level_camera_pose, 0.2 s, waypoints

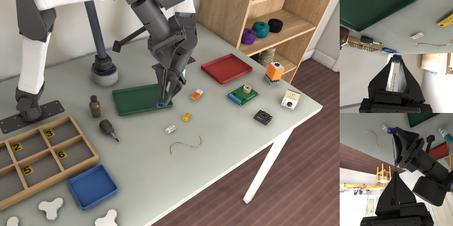R 26 467 655, 56 82 3, -7 1 100, 1. L 30 621 674, -37 59 -72, 89 2 -45, 21. Camera 710, 6 71 70, 100 -8 0
R507617414556582503493501600001 L508655418463559428589502455021

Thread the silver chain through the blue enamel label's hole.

R506617414555583503493501600001 L508655418462559429589502455011
